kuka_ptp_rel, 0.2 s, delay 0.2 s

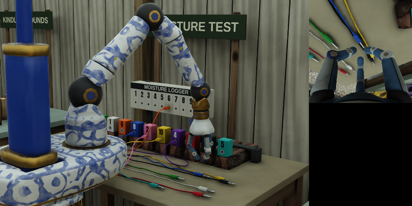R joints 23 37 -5 113 5 27 31, 451 -205 861, 5 -4 -100, 47 -88 6, 23, tips 0 -19 147, 17 10 146, -17 10 146. Torso joints 564. Base. Camera -926 -1126 1364, 75 63 -18, 65 -76 1

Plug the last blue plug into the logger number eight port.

PTP_REL {A1 0.43, A2 0.14, A3 0.27, A4 -0.17, A5 0.24, A6 0.27, A7 -0.24}
